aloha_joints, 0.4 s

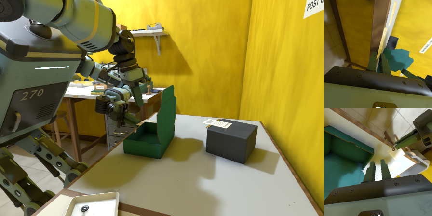R joints 153 17 -115 98 107 -59 34, 539 -11 878, 20 18 -96, -66 75 0, 17. L joints 90 39 -98 132 -24 -78 0, 493 72 763, 92 -29 -27, 26 -8 96, 11. Torso joints 281. Base. Camera 763 -614 1028, -22 94 -26, 97 22 0
[1.573, 0.683, -1.704, 2.301, -0.423, -1.355, -0.007, 0.10, 2.673, 0.289, -2.001, 1.715, 1.867, -1.027, 0.594, 0.15, 0.281, 0.000, 0.000, 0.000]

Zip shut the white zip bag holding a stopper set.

[1.586, 0.683, -1.712, 2.298, -0.422, -1.349, 0.014, 0.00, 2.673, 0.290, -2.000, 1.712, 1.869, -1.029, 0.593, 0.15, 0.282, 0.000, 0.000, 0.000]
